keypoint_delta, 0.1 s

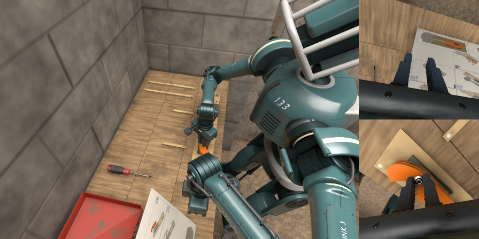R 112 813 580, 1 100 0, -69 1 73, 16. L 56 638 231, -1 100 0, -18 0 -98, 26. Base. Camera 878, 1 75 66, 100 -1 0

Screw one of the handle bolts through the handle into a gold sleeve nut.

R500501500482500495517500501 L500500500
